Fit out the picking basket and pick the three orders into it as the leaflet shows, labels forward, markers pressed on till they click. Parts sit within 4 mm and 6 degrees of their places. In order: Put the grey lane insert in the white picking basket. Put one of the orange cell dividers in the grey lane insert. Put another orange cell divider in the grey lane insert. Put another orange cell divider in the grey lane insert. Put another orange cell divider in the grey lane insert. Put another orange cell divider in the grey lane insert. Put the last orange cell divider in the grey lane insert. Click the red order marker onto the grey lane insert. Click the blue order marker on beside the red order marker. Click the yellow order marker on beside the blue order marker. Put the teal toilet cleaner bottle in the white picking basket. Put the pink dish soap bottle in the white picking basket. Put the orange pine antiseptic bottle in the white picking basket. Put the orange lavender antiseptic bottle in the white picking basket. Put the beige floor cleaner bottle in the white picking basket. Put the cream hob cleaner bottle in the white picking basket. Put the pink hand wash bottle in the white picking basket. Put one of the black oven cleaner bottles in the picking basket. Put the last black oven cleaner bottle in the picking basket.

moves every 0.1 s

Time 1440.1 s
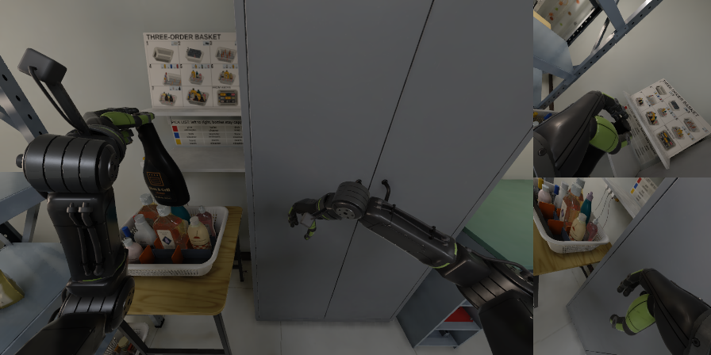C530 R529605348496600507447492585044t515517624i524576626m506576625r490540566l479539559e608584291 L433520350526500597597500474024t515472624i524434625m505433625r490457556l478458551e424593290 E493530

hold
hold
hold
hold
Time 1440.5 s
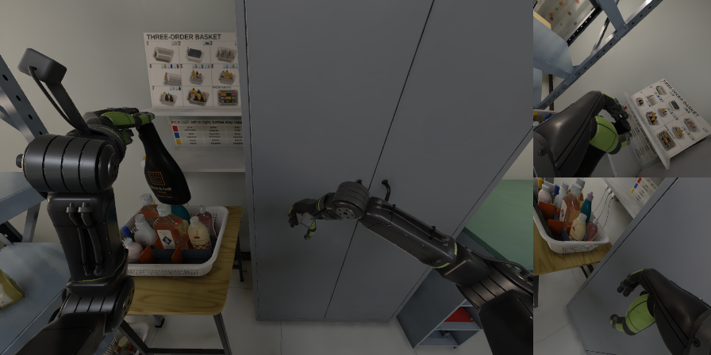C530 R529605348497600507447492585044t515517624i524576626m506576625r490540566l479539559e608584291 L433520350526500597597500474024t515472624i524434625m505433625r490457556l478458551e424593290 E493530

hold
hold
hold
hold
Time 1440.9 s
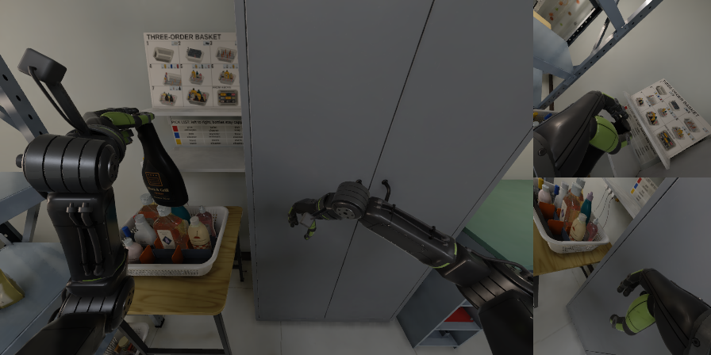C530 R529605348497600507447492585044t515517624i524576626m506576625r490540566l479539559e608584291 L433520350526500597597500474024t515472624i524434625m505433625r490457556l478458551e424593290 E493530

hold
hold
hold
hold
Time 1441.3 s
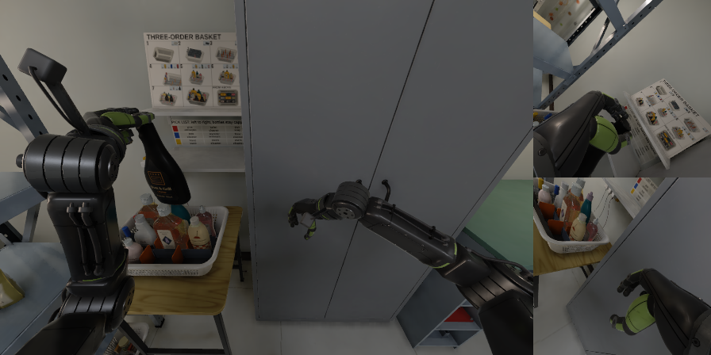C530 R529605348497600507447492585044t515517624i524576626m506576625r490540566l479539559e608584291 L433520350526500597597500474024t515472624i524434625m505433625r490457556l478458551e424593290 E493530

hold
hold
hold
hold
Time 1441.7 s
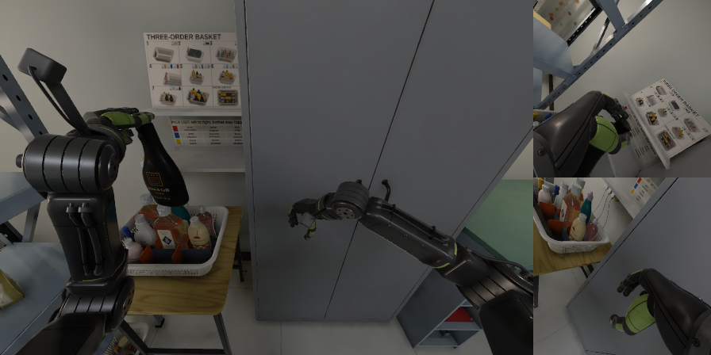C530 R529605348497600507447492585044t515517624i524576626m506576625r490540566l479539559e608584291 L433520350526500597597500474024t515472624i524434625m505433625r490457556l478458551e424593290 E493530

hold
Lt503483495i498512496m501508497
hold
hold
